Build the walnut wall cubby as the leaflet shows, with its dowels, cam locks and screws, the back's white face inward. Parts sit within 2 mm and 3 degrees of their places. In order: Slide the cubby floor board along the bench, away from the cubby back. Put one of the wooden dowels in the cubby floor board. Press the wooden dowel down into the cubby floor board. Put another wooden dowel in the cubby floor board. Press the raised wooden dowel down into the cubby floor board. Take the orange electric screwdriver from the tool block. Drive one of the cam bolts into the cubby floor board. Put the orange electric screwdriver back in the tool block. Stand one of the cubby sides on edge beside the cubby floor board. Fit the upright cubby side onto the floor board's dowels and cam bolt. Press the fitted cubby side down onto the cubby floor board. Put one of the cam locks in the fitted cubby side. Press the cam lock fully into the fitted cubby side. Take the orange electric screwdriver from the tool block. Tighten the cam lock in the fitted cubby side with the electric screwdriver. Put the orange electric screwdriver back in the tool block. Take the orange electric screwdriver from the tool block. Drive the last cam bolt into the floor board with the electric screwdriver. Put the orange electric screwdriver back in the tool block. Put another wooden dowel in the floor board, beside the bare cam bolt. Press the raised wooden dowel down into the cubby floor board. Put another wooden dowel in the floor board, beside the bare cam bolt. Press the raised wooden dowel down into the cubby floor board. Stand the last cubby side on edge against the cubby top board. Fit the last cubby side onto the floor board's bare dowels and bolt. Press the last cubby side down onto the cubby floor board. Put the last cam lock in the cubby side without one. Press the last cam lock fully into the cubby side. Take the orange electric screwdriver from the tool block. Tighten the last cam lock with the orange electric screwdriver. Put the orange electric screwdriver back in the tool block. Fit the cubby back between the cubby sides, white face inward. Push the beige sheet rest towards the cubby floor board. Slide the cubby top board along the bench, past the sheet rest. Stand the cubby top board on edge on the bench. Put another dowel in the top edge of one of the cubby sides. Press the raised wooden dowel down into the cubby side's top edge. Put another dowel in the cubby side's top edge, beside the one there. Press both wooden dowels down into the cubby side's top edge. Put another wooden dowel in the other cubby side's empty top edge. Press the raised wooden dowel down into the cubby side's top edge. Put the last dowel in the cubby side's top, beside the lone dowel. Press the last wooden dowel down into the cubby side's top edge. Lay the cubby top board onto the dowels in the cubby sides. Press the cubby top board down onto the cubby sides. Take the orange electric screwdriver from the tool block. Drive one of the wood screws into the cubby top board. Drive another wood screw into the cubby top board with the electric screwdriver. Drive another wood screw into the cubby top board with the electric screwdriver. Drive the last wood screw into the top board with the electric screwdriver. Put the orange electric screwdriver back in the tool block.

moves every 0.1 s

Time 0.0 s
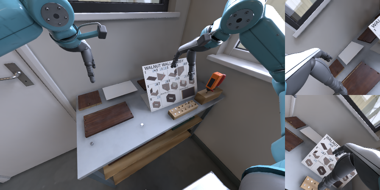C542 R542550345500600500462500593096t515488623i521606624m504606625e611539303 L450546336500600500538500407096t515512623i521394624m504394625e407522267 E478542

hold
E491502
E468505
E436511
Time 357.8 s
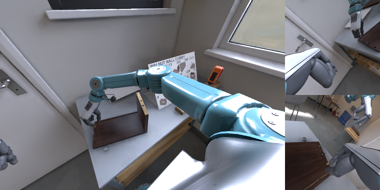C543 R435616319501600499435500424006t515531625i516560625m506544574e516554332 L398589269500600500538500408000t521456580i518454624m506457574e381556179 E463543

R502495502i497515502
R504482503501502499500e507485506
R509470506501505500500i500498500e515478510
R520466513500509500500i501490499e529477513
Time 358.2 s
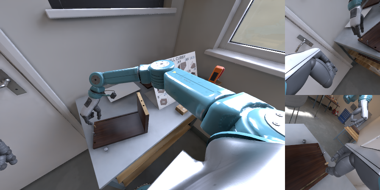C543 R437611320502600500434502425013t515531625i514574627m506544574e520549334 L398589268500600500538500408000t521456580i518454624m506457574e382556179 E463543

R529467521500513500500i502490499e540477515
R534467524500516500500i501493499
R535466524500516500500
R535465524500516500500i500499499
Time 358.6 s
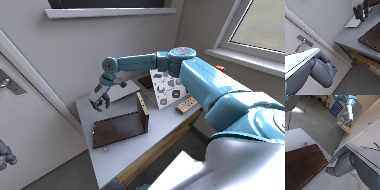C543 R451595330502600500419502442008t515531625i515563626m506544574e539539339 L398589268500600500538500408000t521456580i518454624m506457574e381556179 E463543

R535466524499516499500
R536467524499516499500e541482499
R536468524500517500500e541481496
R538472522500518500500
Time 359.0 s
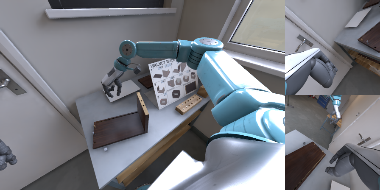C543 R464582339502600500408501460007t515531625i515562625m506544574e557532339 L398589268500600500538500408000t521456580i518454624m506457574e381556179 E463543

R541477521500518499500
R542483519500518499500
R542489517500518500500
R543495514500519500500
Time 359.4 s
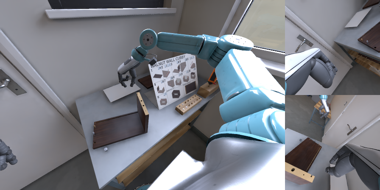C543 R481573347502600500401502486007t515531625i515562625m506544574e575530335 L398589268500600500538500408000t521456580i518454624m506457574e381556179 E463543

R543498513500519500500
R543500512500519499500
R543500512500519499500
R543500512500519500500
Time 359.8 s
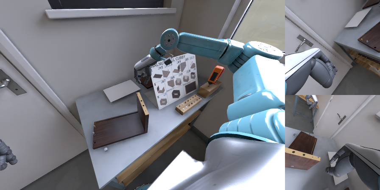C543 R502572354501600499402501518007t515531625i515562625m506544574e592534327 L398589268500600500538500408000t521456580i518454624m506457574e381556179 E463543

R543500512500518500500
R543501512500518499500
R542500512500519499500
R542500512500519500500
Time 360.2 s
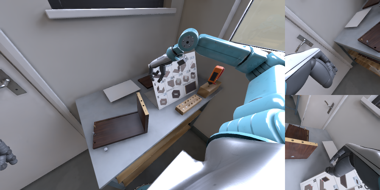C543 R520573359501600499410501544007t515531625i515562625m506544574e604538317 L398589268500600500538500408000t521456580i518454624m506457574e381556179 E463543

R543500512501519500500
R543500512501519499500e518512477
R543501512500519499500e515513479 Le500502501
R543503512500519500500e512514479
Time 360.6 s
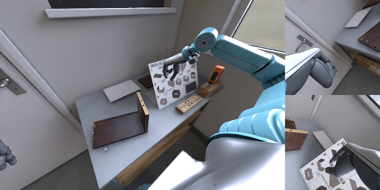C543 R538572364501600499426501567007t515531625i515562625m506544574e612543307 L398588268500600500538500408000t521456580i518454624m506457574e381556179 E463543

R543505510500518500500
R543511507500518500500
R544516505500519499500
R544522502500519499500
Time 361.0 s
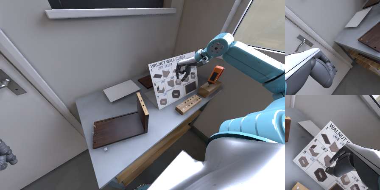C543 R557577368500600499447501585007t515531625i515562625m506544574e618548297 L398589268500600500538500408000t521456580i518454624m506457574e381556179 E463543

R544526499501519499500e510514470
R544530497501518500500
R543532497500518500500
R543534496500518500500
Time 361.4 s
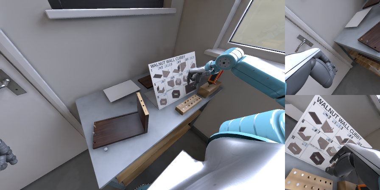C543 R573587367500600500468500595007t515531625i515562625m506544574e622554284 L398589268500600500538500408000t521456580i518454624m506457574e381556179 E463543

R542533496500518500500e504509474
R541532496500517499500e502510478
R536531497500516499500e501511481
R525529498501511500500
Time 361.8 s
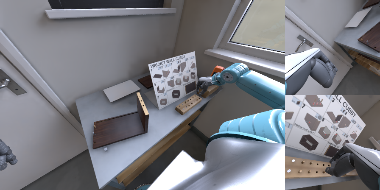C543 R592603366500600499496501600007t515531625i515562625m506544574e623557275 L398589268500600500538500408000t521456580i518454624m506457574e381556179 E463543

R513525499501505500500
R505517499500502500500
R501511499
R500505500
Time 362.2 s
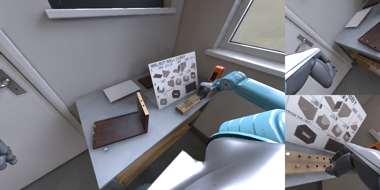C543 R596610365500600500501500600007t515531625i515562625m506544574e623559273 L398589268500600500538500408000t521456580i518454624m506457574e381556179 E463543

hold
hold
hold
hold
R499505502
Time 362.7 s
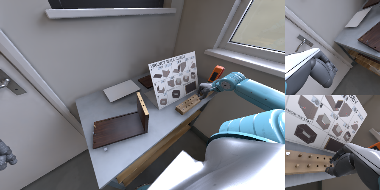C543 R596611365500600500501500600007t515531625i515562625m506544574e623559273 L398589268500600500538500408000t521456580i518454624m506457574e381556179 E463543

R498509504500500499500
R499510504
R499510502
R500509501
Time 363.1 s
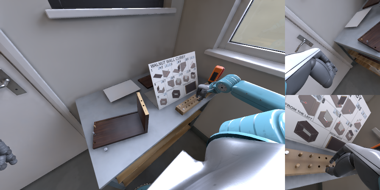C543 R595615367501600500501500600007t515531625i515562625m506544574e622559275 L398589268500600500538500408000t521456580i518454624m506457574e381556179 E463543

R500507500
R500504500
hold
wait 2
Rt500506499i500496500
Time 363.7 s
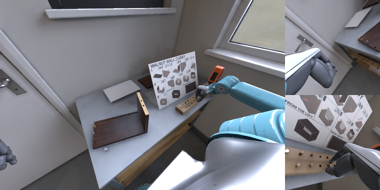C543 R595617367501600500501500600007t515531625i515562625m506544574e622559275 L398589268500600500538500408000t521456580i518454624m506457574e381556179 E463543

hold
Rt500505500i501496500
Rt500503500i501496500
Rt500503500i501496500
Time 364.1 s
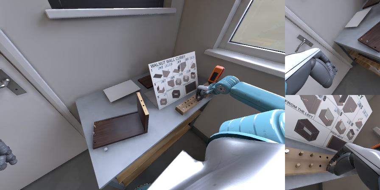C543 R595617367501600500501500600000t515536624i516558625m506544574e622559275 L398589268500600500538500408000t521456580i518454624m506457574e381556179 E463543

Rt500501500i500497500
Rt500504499i500497499m500500499
Rt501508497i501493497m500500497
Rt501512496i502490496
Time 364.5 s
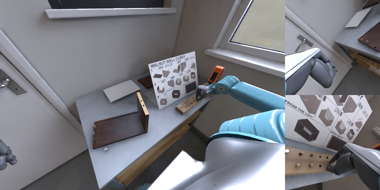C543 R595617367501600500501500600000t515537624i516556625m506544573e622559275 L398589268500600500538500408000t521456580i518454624m506457574e381556179 E463543

Rm500500497
Ri502489496m500500497
Ri501489496m500500497
Rm500500497
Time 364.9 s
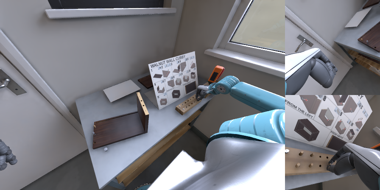C543 R595617367501600500501500600000t515538624i517556625m506544570e622559275 L398589268500600500538500408000t521456580i518454624m506457574e381556179 E463543

hold
Rm500500497
Rt501508498i502494498
hold
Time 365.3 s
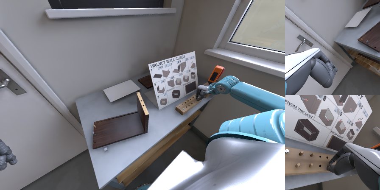C543 R595617367501600500501500600000t515538624i516556625m506544566e622559275 L398589268500600500538500408000t521456580i518454624m506457574e381556179 E463543

hold
hold
hold
hold
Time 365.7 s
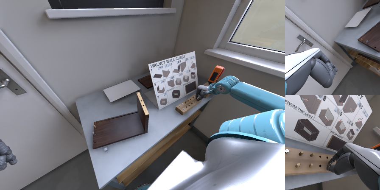C543 R595617367501600500501500600000t515539624i517557625m506544566e622559275 L398589268500600500538500408000t521456580i518454624m506457574e381556179 E463543

hold
hold
hold
hold
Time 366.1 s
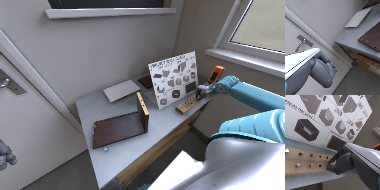C543 R595617367501600500501500600000t515539624i517557625m506544566e622559275 L398589268500600500538500408000t521456580i518454624m506457574e381556179 E463543

R500495500
R500489500e500501498
R500487500
R500488500
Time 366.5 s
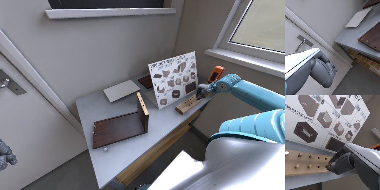C543 R595613367500600500501500600000t515539624i517557625m506544566e622560275 L398589268500600500538500408000t521456580i518454624m506457574e381556179 E463543

R500493500
hold
hold
hold
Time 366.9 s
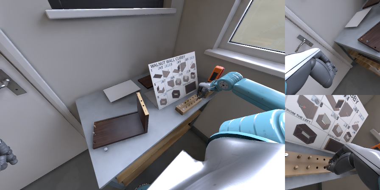C543 R595612367501600500501500600000t515539624i517557625m506544566e622559275 L398589268500600500538500408000t521456580i518454624m506457574e381556179 E463543

R499490500
R495478499500498500500
R483469499500493500500e501494504
R470465498500489500500e500495509
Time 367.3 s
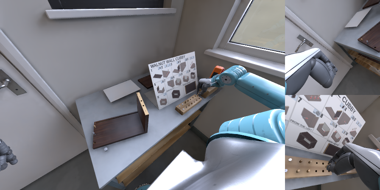C543 R590602366500600500494500600000t515539624i517557625m506544565e623557276 L398589268500600500538500408000t521456580i518454624m506457574e381556179 E463543

R462462498501486500500e499493514
R459462498500485500500e498493519
R458462498500484501500
R458463498500484501500
